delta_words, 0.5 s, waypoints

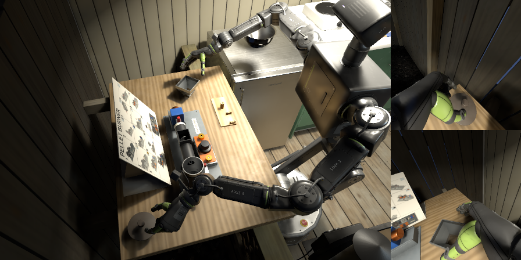R -20 837 1093, -35 66 -67, -88 1 48, 96, tips 15 -15 122, 21 108 123, 4 109 124, -12 109 120, -28 106 101. L -151 860 326, -75 65 16, 20 -1 98, 35, tips 15 -12 124, 15 -81 125, 6 -44 74, -10 -40 66, -21 -39 60. Base. Camera 970, 0 77 64, 100 0 0

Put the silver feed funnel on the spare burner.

R left 2 down 9 away 8 tipnear 2 cw 1t500500500i500500500m500500500r500500500l500500500 L close 1t500500500i500500500m500500500r500500500l500500500 B500500500
